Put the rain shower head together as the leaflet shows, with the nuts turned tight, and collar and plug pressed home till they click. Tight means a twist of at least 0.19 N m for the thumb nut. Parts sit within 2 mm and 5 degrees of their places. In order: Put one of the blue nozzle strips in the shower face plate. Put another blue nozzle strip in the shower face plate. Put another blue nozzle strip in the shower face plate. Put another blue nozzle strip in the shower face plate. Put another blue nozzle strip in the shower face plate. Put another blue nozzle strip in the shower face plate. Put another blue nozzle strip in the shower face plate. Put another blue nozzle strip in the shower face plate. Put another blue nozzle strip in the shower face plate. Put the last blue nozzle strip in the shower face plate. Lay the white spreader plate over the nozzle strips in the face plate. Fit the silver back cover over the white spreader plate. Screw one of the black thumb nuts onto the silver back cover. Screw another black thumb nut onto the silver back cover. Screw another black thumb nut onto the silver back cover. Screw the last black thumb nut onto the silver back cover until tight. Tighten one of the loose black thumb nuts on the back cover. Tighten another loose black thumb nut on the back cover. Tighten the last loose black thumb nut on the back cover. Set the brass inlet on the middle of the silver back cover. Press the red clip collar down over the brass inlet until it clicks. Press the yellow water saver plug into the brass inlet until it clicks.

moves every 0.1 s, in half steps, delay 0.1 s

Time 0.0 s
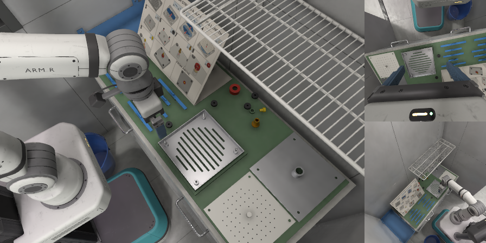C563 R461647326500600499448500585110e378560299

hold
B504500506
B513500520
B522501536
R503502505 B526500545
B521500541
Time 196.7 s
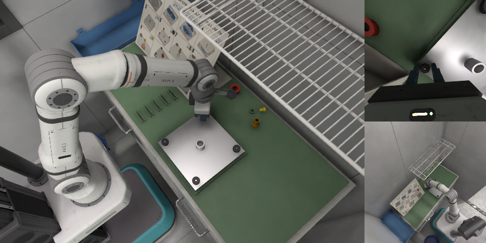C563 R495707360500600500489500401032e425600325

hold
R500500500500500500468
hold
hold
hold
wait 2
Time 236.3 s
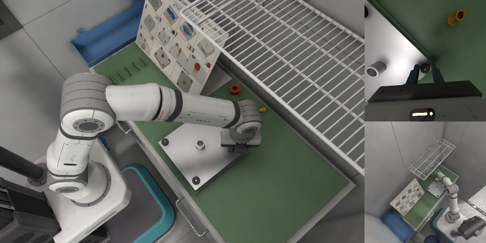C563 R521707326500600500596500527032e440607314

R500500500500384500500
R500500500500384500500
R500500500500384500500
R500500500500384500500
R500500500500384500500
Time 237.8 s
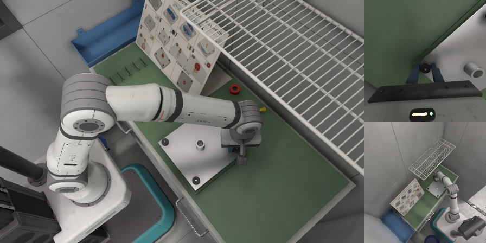C563 R521708326500600500402500481032e440606314

R500500500500384500500
R500500500500384500500
R498498499500410500468
R500500500500454500500
hold
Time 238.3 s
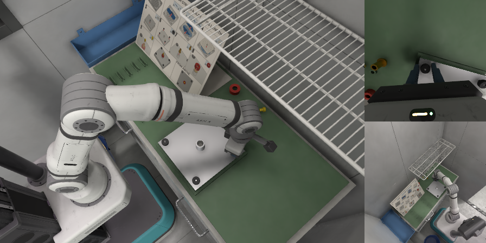C563 R521708326500600500458500409025e441607314

hold
R500500500
hold
R500500500500526500500
R500500500500570500500
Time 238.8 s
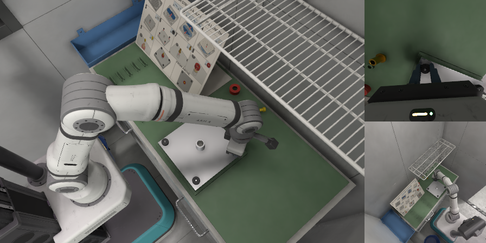C563 R521708326500600500452500412022e441607314

R500500500500604500500
R500500500500614500500
R500500500500616500500
R500500500500616500500
R500500500500616500500
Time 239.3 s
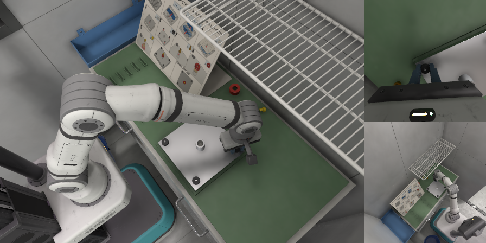C563 R521708326500600500400500493022e440606314

R502500501500616500500
R502500501500616500500
R502500501502616501500
R502500501502616501500
R502500501502616501500
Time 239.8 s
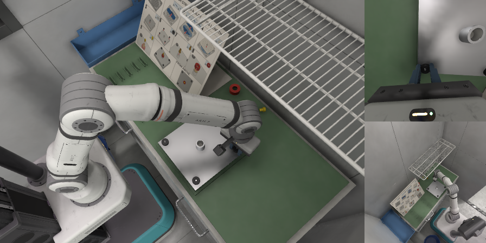C563 R521708326500600500454500589022e440606314

R502500501502616501500
R503500499500616500500
R503500499500616500500
R503500499502616501500
R503500499502616501500
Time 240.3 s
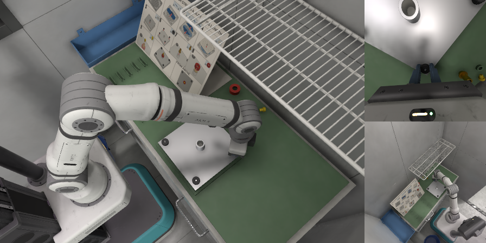C563 R521708326500600500545500589022e440606314

R503500499502616501500
R503500499500616500500
R503500499500618500500
R503500499500618500500
R501500498500616500500
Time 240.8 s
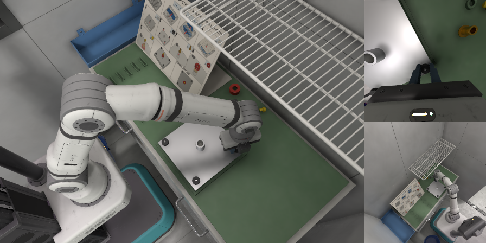C563 R521708326500600500600500504022e441607314

R501500498500616500500
R501500498500616500500
R501500498500616500500
R501500498500616500500
R501500498500590500500
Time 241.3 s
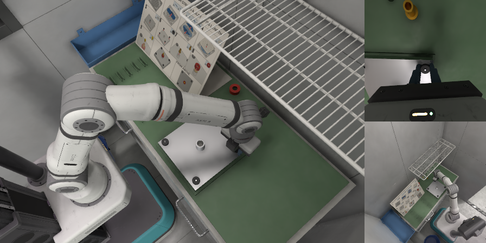C563 R521708326500600500553500415022e441607314

R501500498500546500500
hold
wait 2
R501500498500500500510
hold
hold
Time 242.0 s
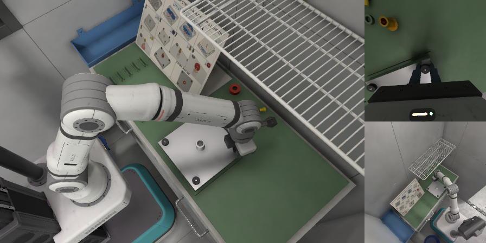C563 R521708326500600500534500406022e441607314

hold
hold
hold
R499498502500474500500
R499498502500428500500
